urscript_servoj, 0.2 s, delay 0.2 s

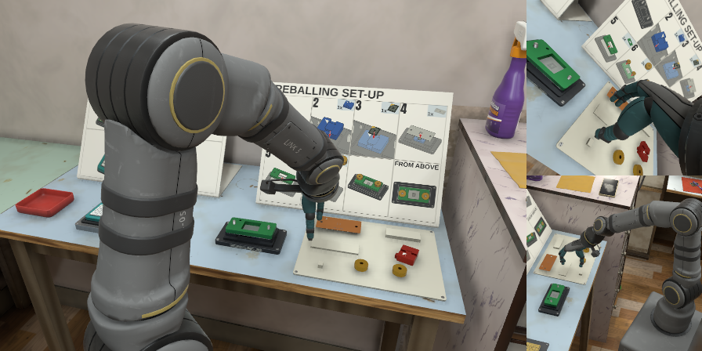R joints 21 4 16 124 34 21 -51, 475 12 73, 0 -1 -100, 96 29 0, 54, tips 12 6 105, 20 72 105, 5 73 105. Torso joints 428. Base. Camera -111 -244 504, 75 47 -46, 53 -85 -1
servoj([0.3750, 0.0725, 0.2871, 2.1576, 0.5990, 0.3647, -0.8929])
rq_move(83)
set_thumb([0.012, 0.006, 0.105])
set_index([0.020, 0.072, 0.105])
set_middle([0.005, 0.073, 0.105])
set_torso([0.428])
set_base([0.000, 0.000, 0.0000])

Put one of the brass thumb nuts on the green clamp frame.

servoj([0.5736, 0.2394, 0.2337, 2.0649, 0.8344, 0.4380, -1.3479])
rq_move(81)
set_thumb([0.012, 0.005, 0.105])
set_index([0.020, 0.073, 0.105])
set_middle([0.005, 0.074, 0.105])
set_base([0.000, 0.000, -0.0001])
